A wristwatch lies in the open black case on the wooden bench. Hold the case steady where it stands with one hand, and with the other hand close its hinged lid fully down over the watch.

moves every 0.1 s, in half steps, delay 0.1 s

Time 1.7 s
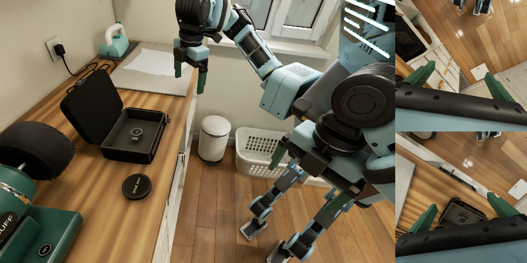C543 R501581397500600499562500421110e542547460 L558583306500600501562500421110e608562257

R478496495499506504460 L479514521517488499500e502494501
R469496492498508506460 L468518528523482501500e503498499
R462494488498512508500 L463522532529478503500e494516498
R456492486497514510500 L461522536531478501500
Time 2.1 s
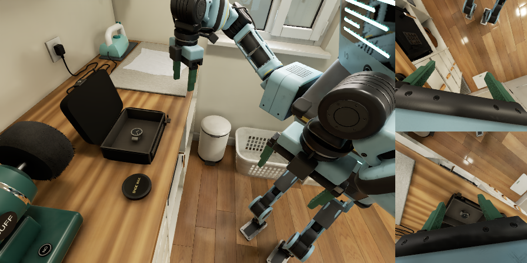C543 R495581396497600498558501418064e541546458 L553586311499599514569511429110e608562257

R452492487499514510500 L460522534531478501500
R449492488499516510500 L460522536531478501500
R450492486497516510500 L460522536531478501500
R450490486497514510500 L460520536531478501500
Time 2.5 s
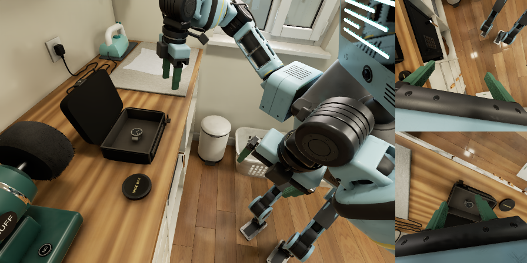C543 R486579394490600498549503413060e540542452 L546590318495594534579524444110e606569257

R450490486496514511500 L460520534531476501500
R450490486496516511500 L460520534531476501500
R450492486497516510500 L461518532530478503500
R448492486497516510500 L459518531530478503500
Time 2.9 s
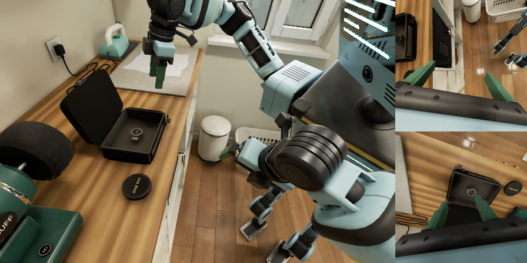C543 R475577390483598497538504408060e538539446 L537595326487584553587535466110e604578257

R449492488496516511500 L458520533531478501500
R449490488498514512500 L458520533531478501500
R449490488499514510500 L459518531529478501500
R450490486497516510500 L459518531531478501500
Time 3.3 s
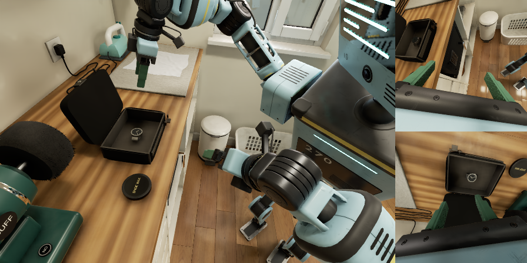C543 R462574387474597498525505403060e535537439 L527599334474567569591542493110e602589257

R450490486496516511500 L457518531531476501500
R449492488496516511500 L459518529531476501500
R449492488497514510500 L459518529529478503500
R450490486497514510500 L458518529529478503500
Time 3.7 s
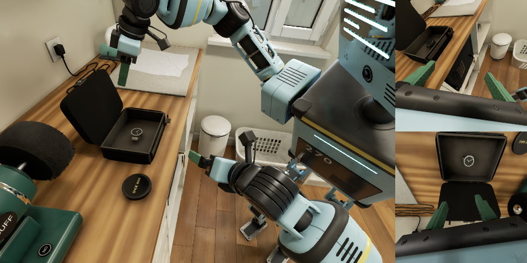C543 R453573385468595499514504401060e531536430 L518602340463552577590541516110e602599259

R450490486496516511500e478512464 L458518529531478501500
R451490489498516512500e471520466 L458518527531476501500
R450492491499516510500e475520461 L458516527531476501500
R451492489497514510500e479516454 L458516527531478501500
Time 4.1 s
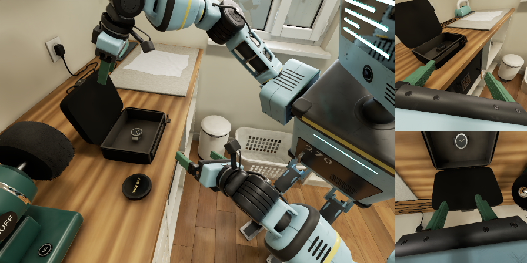C543 R440570382460592502501503400060e526539421 L508607347447532579584535543110e601609264

R455490488497514510500e481518454 L458518527531478501500
R461492490498512508500e482522457 L461518525529478503500
R466494494500510508500 L461518524527478502500e494526532
R475496494500508506500 L469514518523482501500e494518525
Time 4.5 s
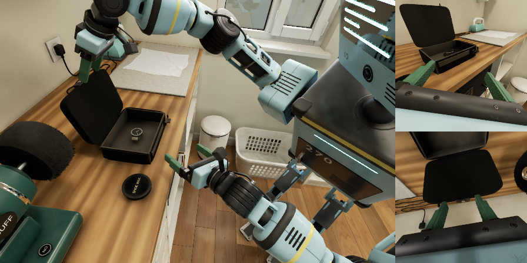C543 R432569380456589504492501400060e522543411 L500610352435515575576525560110e600618271

R485496495499504504500 L479508512516488501500
R492498498499502502500 L488504505508494500500
hold
L500500500
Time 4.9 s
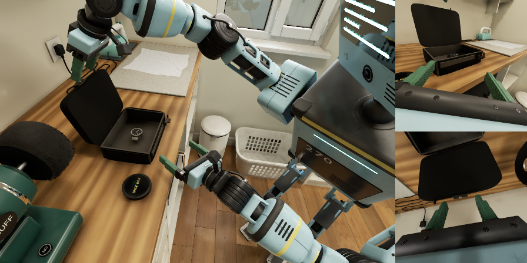C543 R428568379453588506488500401060e520545405 L495612355428506569569517570110e599621276

hold
R498502499500500500496 L499500504
R493510502 L490502520
R487520502500500500496 L480504536500498500500
R484524505500500500496 L476506545
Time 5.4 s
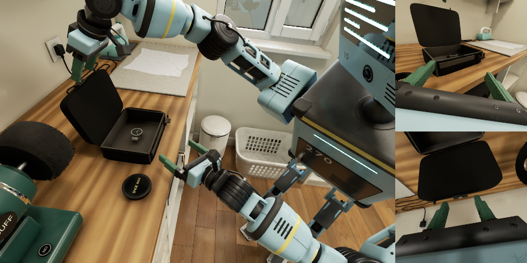C543 R427569379453588506488500401056e520546405 L494612356428506570569517570110e598621277

R484524505 L474508542
R486524504 L476508530
R487522502500500500496 L479506514
L486508504
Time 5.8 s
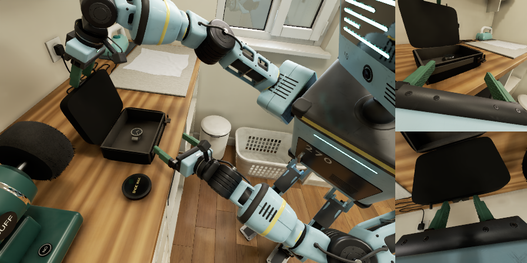C543 R424574380453588506488500401052e518549404 L489614365428506569569517571110e594620287

R498504499500500500496 L496512501
L500518500
R499502502500500500496 L499524497e503504499
L497524497e501500498
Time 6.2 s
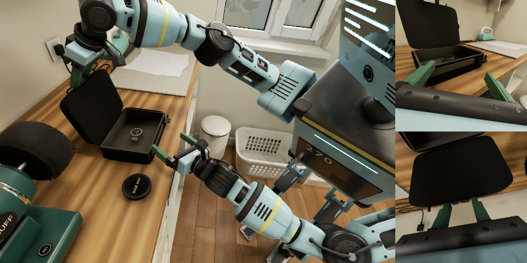C543 R423575380453588506488500401044e518550403 L487614366428504569568518571110e594621290

R496504499500500500496
hold
R496504499500500500496
hold
R498502499
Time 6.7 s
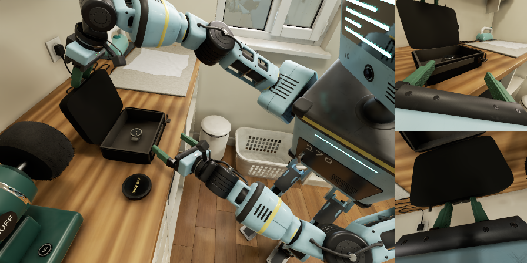C543 R423575380452588506488500401040e518550404 L488615366427503569568520571110e594621290

R507500498499500497500
R518496495
R533494494499500496500
R544494493499500496500
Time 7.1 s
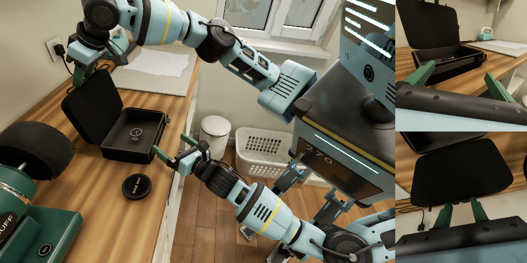C543 R425575380453588506488500401040e519548407 L488615366427503569568520571110e594621290

R555496492500500494500
R564502491499500491500
R568508490499500491500
R570516490499500491500
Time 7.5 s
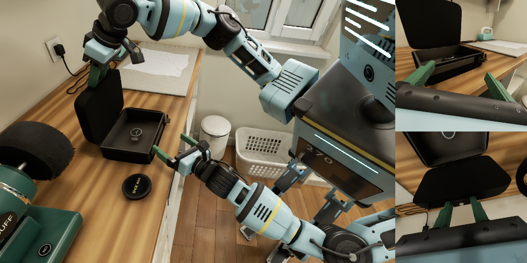C543 R438573378456589506488500401040e523541418 L488615366427503569568520571110e594621290

R570524490499500491500
R570528490501502490500
R568534490501502490500
R566540491499500489500
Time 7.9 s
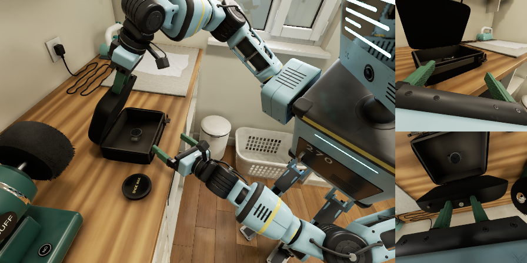C543 R452576376459591505488500401040e528539429 L488615366427504569568520571110e594621290

R561544492499500489500
R557548493499500491500
R550552493499500491500
R544554493499500491500
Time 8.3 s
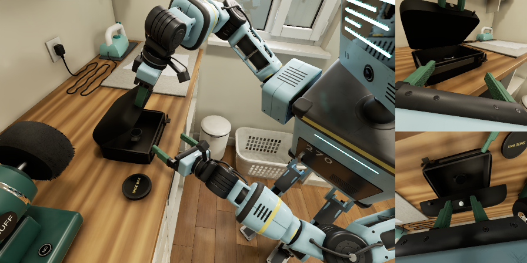C543 R468586375464593504488500401040e530540436 L488615366427503568568520571110e594621290

R535554494499500491500
R526550496500500492500
R520546496500500494500
R516542497500500494500
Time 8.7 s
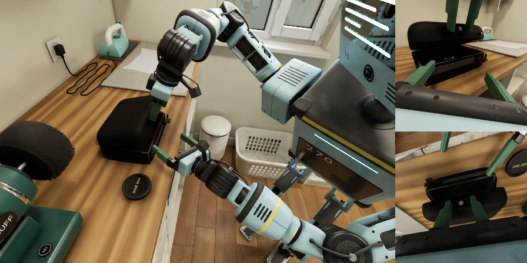C543 R476597374469595504488500401040e530543440 L488615366427503569568520571110e594621290

R511538497
R507532498499500496500
R504526499
R503520499501500496500
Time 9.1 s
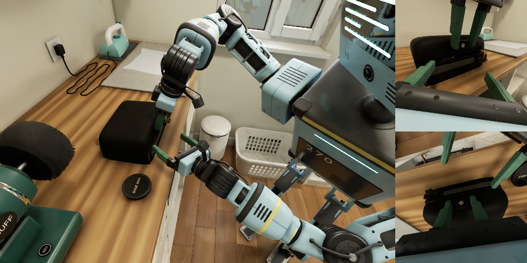C543 R479605373471596503488500401040e528546441 L488615366427503568568520571110e594621290

R500512500
R498504499
hold
hold
R498504499501500498525 L501502490
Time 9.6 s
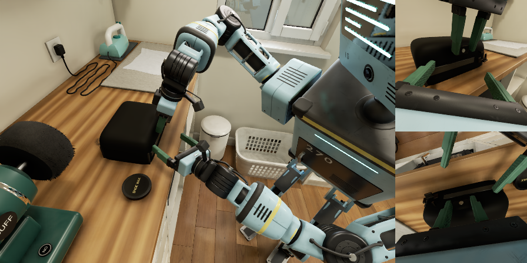C543 R480608373472596503488500401040e528546441 L488615366427503568568520571110e594621290

R501500498 L509484478
R507480498 L523468459
R520458496 L540458452
R526438496 L546460447
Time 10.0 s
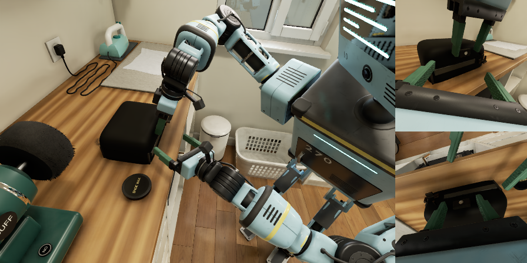C543 R481607373473596504488500401065e528546441 L490611361427506569568517571110e595617282

R526426498 L544464447
R526420498 L537470455
R524420497 L527476468
R520436498 L515486486e508492480
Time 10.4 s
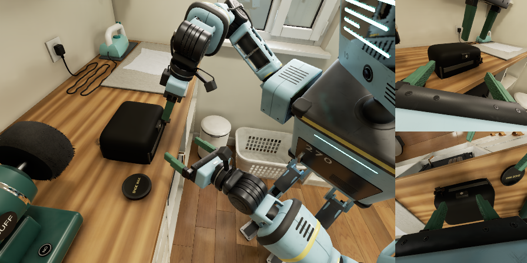C543 R487589372473596503488500401065e533540441 L500603349428506569569517571110e600614267

R513458498
R506480500 L498502499
hold
hold
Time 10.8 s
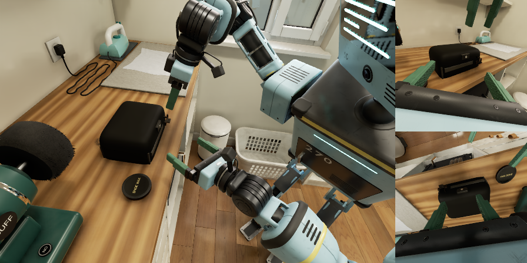C543 R490581372473596504488500401065e536536440 L501602348428506569569517571110e602613265

R498500499
hold
hold
hold
hold
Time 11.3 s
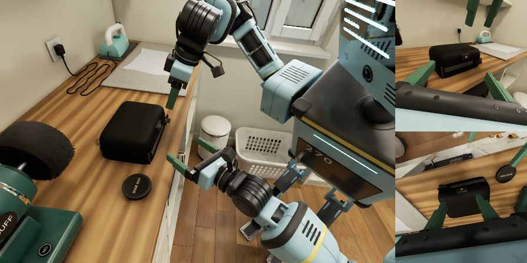C543 R490581372473596504488500401065e536536440 L501602348428506569569517571110e602613265

hold
hold
hold
hold
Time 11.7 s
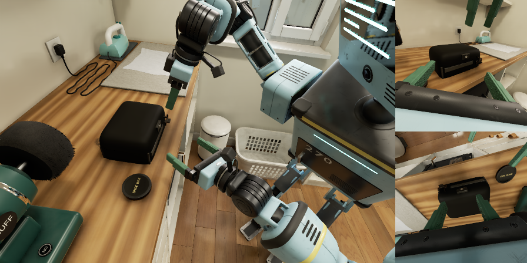C543 R490581372473596504488500401065e536536440 L501602348428506569569517571110e602613265

hold
hold
hold
hold
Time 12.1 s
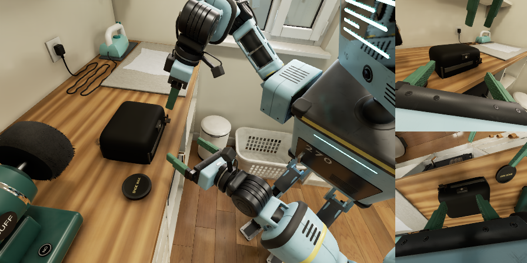C543 R490581372473596504488500401065e536536440 L501602348428506569569517571110e602613265

done
